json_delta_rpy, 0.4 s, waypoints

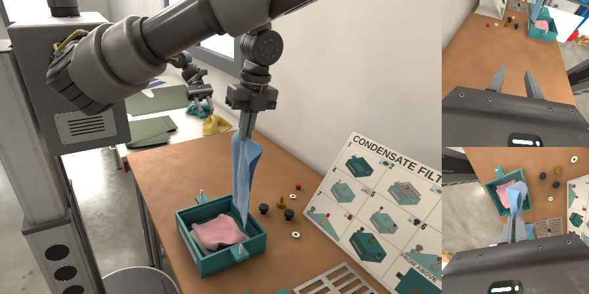R 389 -272 1146, -14 1 -99, 99 -6 -14, 4. L 487 239 1015, -2 -85 -53, -100 1 1, 40. Base. Camera 81 -813 1454, 36 80 -48, 91 -41 0

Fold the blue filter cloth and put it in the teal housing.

{"right": {"position": {"x": -1.2, "y": 3.0, "z": -2.5}, "rotation": {"roll": 0.3, "pitch": 0.6, "yaw": 5.3}, "grip": 0.02}, "left": {"position": {"x": 0.1, "y": 0.1, "z": -0.1}}, "base": {"forward": -0.1, "left": 0.0, "turn_left": 0.0}}
